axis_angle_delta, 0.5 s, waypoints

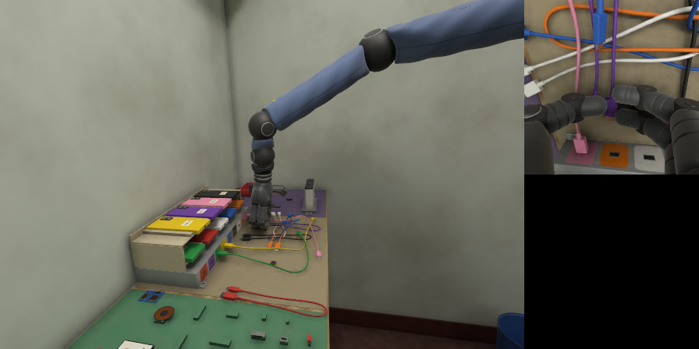R 935 -244 807, 12 -11 -99, -16 98 -13, 7, tips 0 -17 158, 15 10 160, -15 15 160. Base. Camera 495 499 1200, 49 -84 -23, -87 -49 -5

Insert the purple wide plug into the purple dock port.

position: -0.1 0.0 2.6; rotation: 0.97 0.22 0.06 0.2; gripper: 0.0; thumb: 0.0 0.9 -0.4; index: 0.0 -0.6 -0.3; middle: 0.0 -1.0 -0.4
base: 0.0 0.0 0.0
